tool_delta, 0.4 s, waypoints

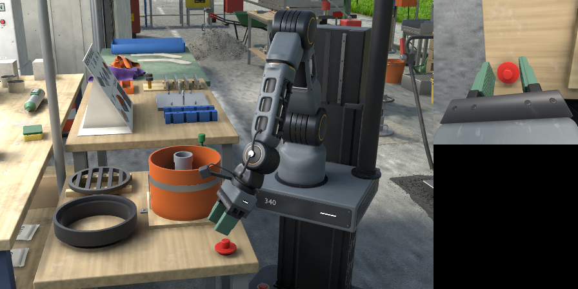R 6 588 1092, -52 84 -15, -30 -1 95, 44. Base. Camera 668, 0 33 94, 100 0 0

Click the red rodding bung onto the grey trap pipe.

R481497522501500500500 B500500500
